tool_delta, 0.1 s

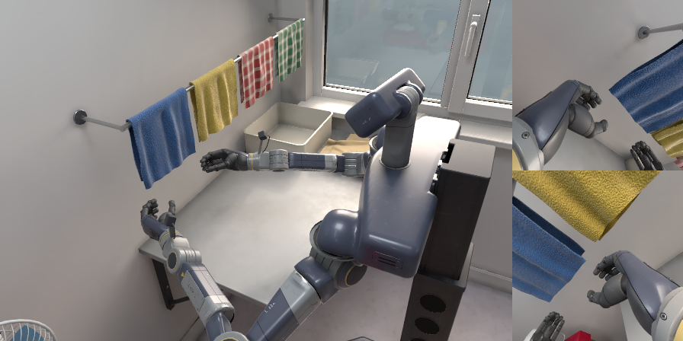R -210 731 1133, -82 0 -57, -57 0 82, 35, tips 15 22 125, 21 72 125, 4 72 125, -13 73 122, -27 75 109. L -324 730 937, 9 0 100, 100 0 -9, 35, tips 15 -22 124, 21 -72 125, 4 -72 126, -13 -72 122, -28 -74 109. Base. Camera 1808, -4 56 83, 100 7 0

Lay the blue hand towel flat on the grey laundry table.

R504518511500500500501t500500500m500500500r500500500l500500500 L502481512500500500499t500500500i500501500r500499500l500500500 B500500500
